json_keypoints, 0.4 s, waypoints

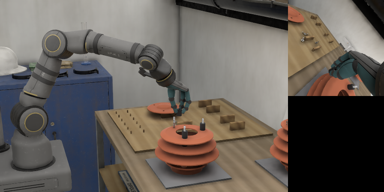R 532 -138 167, 0 0 -100, 98 20 0, 8, tips 12 31 105, 18 51 107, 3 52 107. Base. Camera 40 -1457 628, 26 92 -28, 96 -28 -1
{"arm": {"points": [531.8, -138.6, 287.3, 518.4, -141.1, 167.3, 545.9, -135.5, 167.4], "thumb": [11.9, 30.9, 104.9], "index": [18.4, 51.0, 106.6], "middle": [2.5, 52.1, 107.2]}, "base": [0.0, 0.0, 0.000]}

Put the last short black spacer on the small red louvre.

{"arm": {"points": [496.2, -195.9, 317.9, 486.8, -197.5, 197.8, 506.4, -193.9, 197.9], "thumb": [11.4, 41.9, 101.1], "index": [17.4, 45.5, 104.6], "middle": [3.3, 46.2, 104.6]}, "base": [0.5, 0.8, 0.000]}
